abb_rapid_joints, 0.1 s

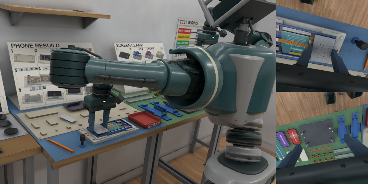R joints 126 68 -91 124 -60 109 -119, 312 -272 271, 0 0 -100, 0 100 0, 110. L joints 106 72 -119 128 -95 77 -125, 345 296 36, 0 1 -100, 0 100 1, 48. Torso joints 362. Base. Camera -346 793 460, 68 -67 -31, -67 -73 11
T_ROB_R: MoveAbsJ [126.0,67.9,-90.9,123.6,-59.6,108.7,-119.3], vmax, fine, tool0;
T_ROB_R: g_MoveTo 110.0;
T_ROB_L: MoveAbsJ [106.5,72.4,-119.2,127.5,-94.8,76.6,-125.4], vmax, fine, tool0;
T_ROB_L: g_MoveTo 48.3;
Set_torso [361.7];
Set_base [0.0,0.0,0.0];

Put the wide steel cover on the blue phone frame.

T_ROB_L: MoveAbsJ [106.0,72.2,-119.3,127.4,-94.9,76.2,-125.4], vmax, fine, tool0;
T_ROB_L: g_MoveTo 45.5;
Set_base [-0.1,0.2,0.0];
